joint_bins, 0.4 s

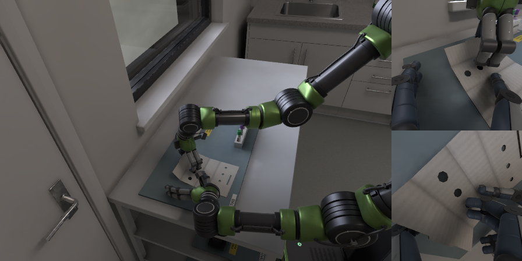R joints -11 38 59 -19 -84 -114, 685 -102 16, -13 28 -95, -57 76 30, 31, tips 0 -25 129, 12 23 131, -12 23 130. L joints -5 25 58 69 -84 5, 690 -22 30, 62 -69 -38, -77 -63 -11, 126, tips 0 75 145, 12 -74 147, -12 -74 147. Torso joints 645. Base. Camera 569 561 778, 10 -75 -65, -99 -9 -5

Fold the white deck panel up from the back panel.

127 124 144 128 117 126 60 128 128 128 128 128 128 128 128 128 128 128 129 128 128 128 255 128 128 128 128 128 128 128 128 128 128 128 128 128
